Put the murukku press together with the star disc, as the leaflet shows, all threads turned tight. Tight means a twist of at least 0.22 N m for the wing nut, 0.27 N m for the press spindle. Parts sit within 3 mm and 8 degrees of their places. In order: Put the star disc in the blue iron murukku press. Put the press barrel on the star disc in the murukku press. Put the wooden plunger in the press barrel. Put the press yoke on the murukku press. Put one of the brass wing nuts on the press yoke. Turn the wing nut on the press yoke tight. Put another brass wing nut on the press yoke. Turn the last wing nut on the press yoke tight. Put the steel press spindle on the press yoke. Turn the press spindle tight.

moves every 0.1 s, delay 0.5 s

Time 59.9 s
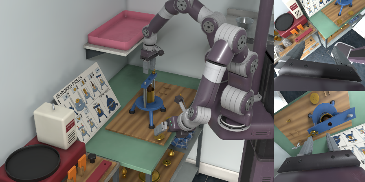C530 R518750726499600500440500420046e559643697 L529732564459573554591527532094e578630558

R487500490499492499500
R481500499499492500500
R475499508500492500500
R478499514500492501500
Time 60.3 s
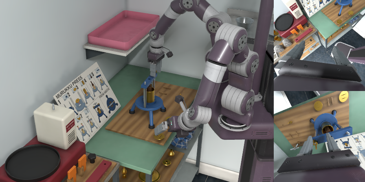C530 R524750718499600501450500413047e562640693 L530732564459573554591527532094e578630558

R488500516500492501500
R500500516500492501500
R509499515500491501500
R518499511500491501500
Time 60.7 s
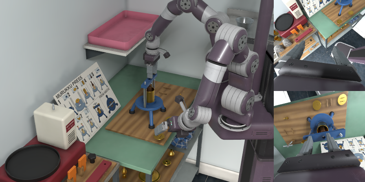C530 R516750717501600500461501408046e557642693 L530732564459573554591527532094e578630558

R528499504501492500500
R531500497501492499500
R528500491500492499500
R518499487500492500500
